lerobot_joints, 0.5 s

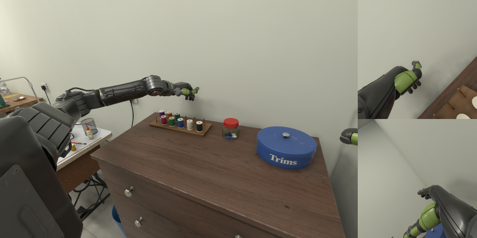R joints 37 5 -4 114 -110 54 -135, 494 -23 325, -2 100 4, 91 0 42, 96, tips 15 -12 123, 21 106 124, 4 106 125, -13 107 122, -28 104 102. L joints -49 80 53 102 36 -45 51, 474 625 118, 39 28 -88, -77 -43 -48, 0, tips 54 -91 68, 21 -66 125, 4 -65 125, -13 -58 122, -27 -73 112. Torso joints 398. Camera 248 -112 403, 20 88 -44, 96 -26 -9
{"right_j1.pos": 37.0, "right_j2.pos": 5.0, "right_j3.pos": -3.8, "right_j4.pos": 113.8, "right_j5.pos": -110.3, "right_j6.pos": 53.8, "right_j7.pos": -135.0, "right_grip.pos": 100, "right_thumb_x.pos": 14.9, "right_thumb_y.pos": -12.0, "right_thumb_z.pos": 123.1, "right_index_x.pos": 21.1, "right_index_y.pos": 105.6, "right_index_z.pos": 124.2, "right_middle_x.pos": 3.9, "right_middle_y.pos": 106.3, "right_middle_z.pos": 125.3, "right_ring_x.pos": -12.6, "right_ring_y.pos": 106.7, "right_ring_z.pos": 121.6, "right_little_x.pos": -28.1, "right_little_y.pos": 104.4, "right_little_z.pos": 102.2, "left_j1.pos": -49.2, "left_j2.pos": 79.6, "left_j3.pos": 53.2, "left_j4.pos": 101.8, "left_j5.pos": 36.0, "left_j6.pos": -45.1, "left_j7.pos": 51.5, "left_grip.pos": 0, "left_thumb_x.pos": 54.4, "left_thumb_y.pos": -91.3, "left_thumb_z.pos": 68.0, "left_index_x.pos": 20.8, "left_index_y.pos": -65.7, "left_index_z.pos": 125.1, "left_middle_x.pos": 4.0, "left_middle_y.pos": -64.8, "left_middle_z.pos": 125.4, "left_ring_x.pos": -12.6, "left_ring_y.pos": -58.5, "left_ring_z.pos": 121.6, "left_little_x.pos": -26.6, "left_little_y.pos": -72.8, "left_little_z.pos": 112.1, "t1.pos": 397.8}

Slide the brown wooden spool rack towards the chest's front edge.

{"right_j1.pos": 36.8, "right_j2.pos": 5.1, "right_j3.pos": -3.8, "right_j4.pos": 113.8, "right_j5.pos": -110.1, "right_j6.pos": 53.7, "right_j7.pos": -135.2, "right_grip.pos": 100, "right_thumb_x.pos": 14.9, "right_thumb_y.pos": -12.0, "right_thumb_z.pos": 123.1, "right_index_x.pos": 21.1, "right_index_y.pos": 105.6, "right_index_z.pos": 124.3, "right_middle_x.pos": 3.9, "right_middle_y.pos": 106.3, "right_middle_z.pos": 125.3, "right_ring_x.pos": -12.6, "right_ring_y.pos": 106.7, "right_ring_z.pos": 121.6, "right_little_x.pos": -28.1, "right_little_y.pos": 104.3, "right_little_z.pos": 102.2, "left_j1.pos": -28.5, "left_j2.pos": 70.5, "left_j3.pos": 39.1, "left_j4.pos": 98.8, "left_j5.pos": 38.2, "left_j6.pos": -43.4, "left_j7.pos": 37.2, "left_grip.pos": 0, "left_thumb_x.pos": 54.5, "left_thumb_y.pos": -91.3, "left_thumb_z.pos": 67.9, "left_index_x.pos": 21.0, "left_index_y.pos": -65.5, "left_index_z.pos": 124.9, "left_middle_x.pos": 3.6, "left_middle_y.pos": -64.6, "left_middle_z.pos": 125.4, "left_ring_x.pos": -13.0, "left_ring_y.pos": -59.1, "left_ring_z.pos": 122.0, "left_little_x.pos": -24.6, "left_little_y.pos": -73.8, "left_little_z.pos": 112.1, "t1.pos": 398.8}
